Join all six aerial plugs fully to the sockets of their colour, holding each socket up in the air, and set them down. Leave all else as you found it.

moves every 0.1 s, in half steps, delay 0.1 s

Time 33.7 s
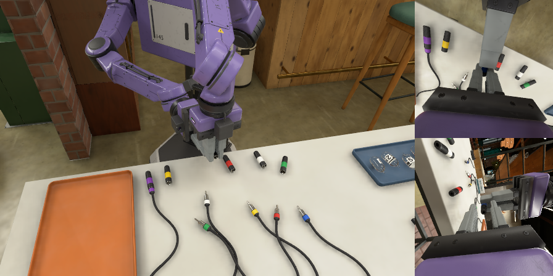C542 R500618366545501411500400499031e413614471 L502620361500600500590500544013e498535439

L500500503
hold
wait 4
R500500500500500500468
hold
hold
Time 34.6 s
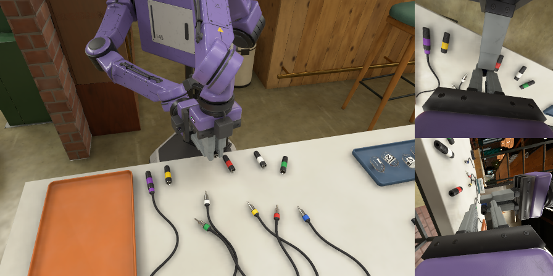C542 R500618366545501410500400499024e413614471 L502620361500600500590500544013e498535439

hold
hold
hold
L500500500500498500515
hold
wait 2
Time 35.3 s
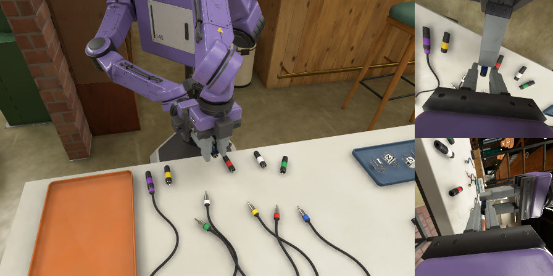C542 R500618366545501411500400499012e413614471 L502620361500600500590500544028e498535439

L508496486
L521494461
L540494437500502500500
L558500423500504500500
L574506423499504502495
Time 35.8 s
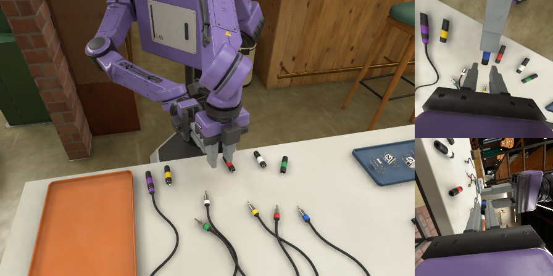C542 R500618366545501411500400499012e413614471 L507619354500600501590500544028e501537435

L590510428497506500500
L599512433497506500500
L603512434498506499500e558542439
L605514435500506500500e561552439
L605514435498506499500
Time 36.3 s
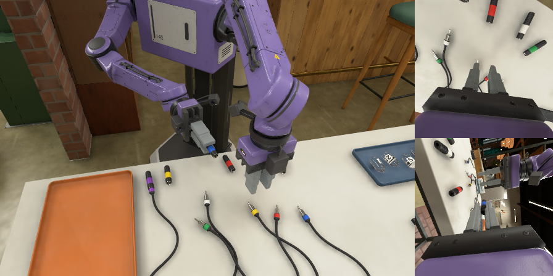C542 R500618366545501411500400499012e413614471 L527621339500600500592500540023e513544420

L604514437498506499500
L598512440497506500500
L584510449
L563508463
L540504475498502499500
